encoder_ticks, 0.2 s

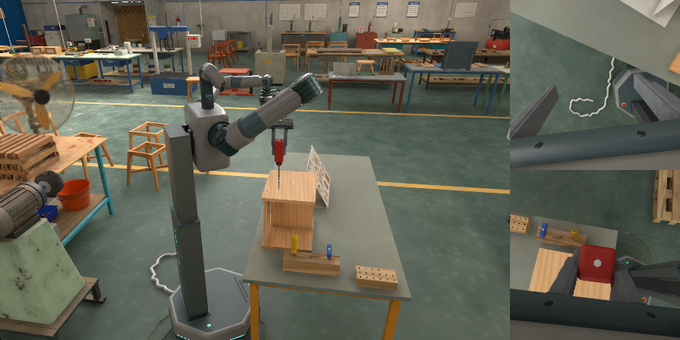R joints 136 34 -117 137 -49 94 25, 324 -255 555, -24 -44 -86, -87 49 -1, 42. L joints 111 65 -102 105 -80 95 40, 553 424 488, 0 0 -100, 0 -100 0, 128. Torso joints 889. Base. Camera -354 -1663 1220, 33 84 -44, 93 -37 -1
3595,2434,720,3606,1495,3114,2334,42,3311,2783,892,3242,1143,3126,2503,128,889,0,0,2048

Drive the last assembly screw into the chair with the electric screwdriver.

3591,2357,753,3622,1568,3035,2437,32,3311,2783,892,3242,1143,3126,2503,128,889,0,0,2048
